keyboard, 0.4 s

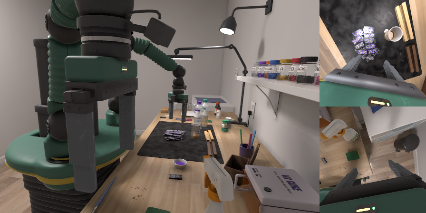R -71 133 261, 0 100 0, -24 0 -97, 110. L 105 280 1038, 0 100 0, 71 0 -71, 80. Base. Camera 407, 0 20 98, 100 -2 0

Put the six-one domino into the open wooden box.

L> d23 f43 w66 q13
